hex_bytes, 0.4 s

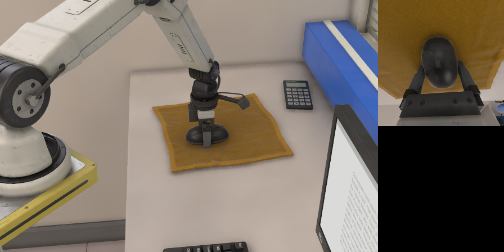R 19 742 1055, 0 100 0, 11 0 -99, 64. Camera 758, -2 56 83, 100 3 0

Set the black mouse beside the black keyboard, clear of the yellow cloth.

7FE8147A880080080024A
